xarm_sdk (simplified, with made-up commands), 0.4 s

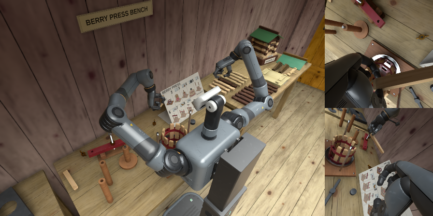R 305 -441 401, 1 0 -100, 62 78 0, 16, tips 17 24 107, 26 69 109, 6 44 75, -13 41 67. L 423 -49 312, -40 -67 -63, 1 -69 73, 10, tips 16 -27 108, 25 -63 109, 6 -45 63, -14 -43 57. Base. Camera -247 520 1057, 58 -49 -66, -66 -75 -1
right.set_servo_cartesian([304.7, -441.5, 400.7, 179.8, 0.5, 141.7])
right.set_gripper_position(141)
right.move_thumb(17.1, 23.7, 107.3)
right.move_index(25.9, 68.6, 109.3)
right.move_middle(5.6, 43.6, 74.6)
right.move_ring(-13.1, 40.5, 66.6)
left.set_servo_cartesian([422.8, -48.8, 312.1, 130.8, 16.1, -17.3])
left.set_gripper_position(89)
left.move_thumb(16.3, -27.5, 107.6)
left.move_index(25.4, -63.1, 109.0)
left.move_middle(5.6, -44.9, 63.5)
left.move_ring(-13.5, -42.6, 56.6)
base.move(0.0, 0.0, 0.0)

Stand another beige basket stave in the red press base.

right.set_servo_cartesian([305.1, -441.3, 400.6, 179.8, 0.4, 141.7])
right.set_gripper_position(142)
right.move_thumb(17.0, 23.6, 107.3)
right.move_index(26.0, 68.5, 109.3)
right.move_middle(5.6, 43.7, 74.7)
right.move_ring(-13.2, 40.6, 66.1)
left.set_servo_cartesian([336.8, -75.6, 357.5, 136.7, 43.1, -2.7])
left.set_gripper_position(0)
left.move_thumb(19.2, -41.8, 101.4)
left.move_index(24.4, -48.1, 100.6)
left.move_middle(5.6, -44.9, 63.4)
left.move_ring(-13.4, -42.6, 56.5)
